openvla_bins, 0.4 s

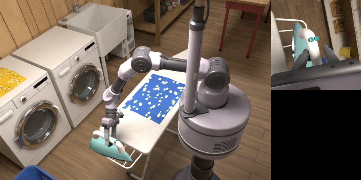R -143 293 1396, -4 99 16, -49 12 -86, 52. Camera 2137, -8 -72 -68

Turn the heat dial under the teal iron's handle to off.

127 134 130 124 126 130 121
